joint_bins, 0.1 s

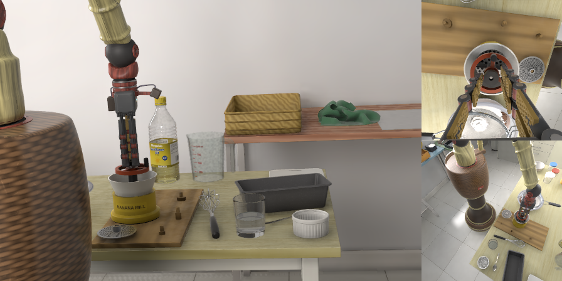R joints -11 38 32 78 0 31 -110, 635 123 180, 0 0 -100, -85 -52 0, 35. Torso joints 400. Base. Camera -827 -961 595, 85 49 -21, 49 -87 -6

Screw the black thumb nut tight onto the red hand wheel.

128 128 128 128 128 128 100 47 128 128 128 128
